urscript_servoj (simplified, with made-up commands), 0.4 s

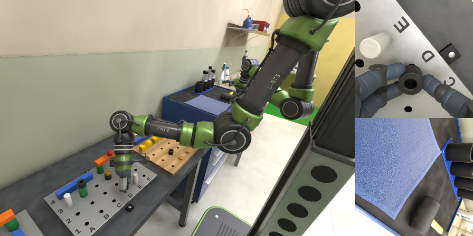R joints 31 -20 136 0 -108 -1, 382 -395 1094, 65 -37 -67, 58 -33 74, 126, tips 0 -75 146, 12 74 147, -12 74 147. L joints 25 8 82 -37 -102 -74, 430 450 915, 2 -2 -100, -70 71 -3, 16, tips 0 16 145, 12 -18 146, -12 -17 146. Torso joints 802. Base. Camera 80 728 1439, 45 -76 -47, -82 -56 11
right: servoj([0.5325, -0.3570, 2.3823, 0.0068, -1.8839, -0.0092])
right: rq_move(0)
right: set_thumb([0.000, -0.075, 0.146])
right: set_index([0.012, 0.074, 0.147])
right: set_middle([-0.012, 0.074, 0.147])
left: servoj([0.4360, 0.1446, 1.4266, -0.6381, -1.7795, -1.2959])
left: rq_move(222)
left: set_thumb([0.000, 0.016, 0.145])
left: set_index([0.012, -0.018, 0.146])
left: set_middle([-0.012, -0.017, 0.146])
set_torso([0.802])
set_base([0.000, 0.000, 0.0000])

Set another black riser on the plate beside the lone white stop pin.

left: servoj([0.4364, 0.1502, 1.3757, -0.6328, -1.7423, -1.2678])
left: rq_move(253)
left: set_thumb([0.000, 0.006, 0.141])
left: set_index([0.012, -0.009, 0.144])
left: set_middle([-0.012, -0.009, 0.143])
set_base([0.000, 0.000, -0.0002])
